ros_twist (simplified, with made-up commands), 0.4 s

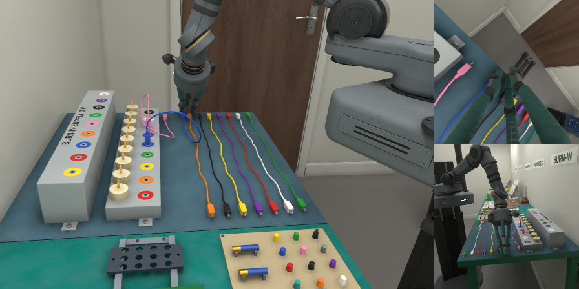R 690 137 21, 52 -24 -82, 74 -36 57, 21. Base. Camera -219 686 415, 72 -54 -44, -57 -82 6

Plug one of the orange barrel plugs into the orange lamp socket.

twist: {linear: {x: -0.063, y: 0.028, z: -0.002}, angular: {x: 0.00, y: 0.00, z: 0.00}}
gripper: {position: 0.022}
cmd_vel: {linear: {x: 0.000, y: 0.000}, angular: {z: 0.000}}
